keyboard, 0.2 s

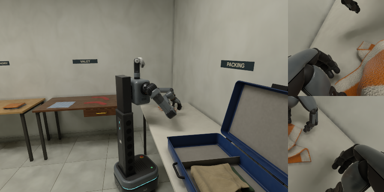R 372 639 1862, -1 100 3, 92 0 38, 45, tips 16 16 124, 26 77 125, 6 78 125, -15 78 121. L 415 686 2080, -1 100 1, -73 -1 69, 43, tips 17 -17 123, 26 -77 124, 6 -76 125, -15 -77 121. Base. Camera 723, 0 25 97, 100 2 0

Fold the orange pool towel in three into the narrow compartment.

L> d1 f11 x1
